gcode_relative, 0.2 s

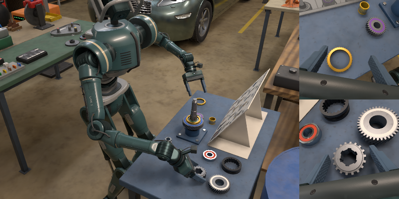R 614 -262 823, 54 47 -70, 66 -75 1, 84. L 387 263 872, 55 -41 -73, -59 -81 1, 88. Base. Camera 894 -1123 1756, -43 72 -54, 86 51 -1

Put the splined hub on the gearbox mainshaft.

T1 G91 G1 X0.0 Y0.2 Z-0.9 A0.0 B0.0 C0.0 S54.0
T2 G91 G1 X-5.0 Y14.5 Z-5.3 A0.0 B0.2 C2.0 S88.1
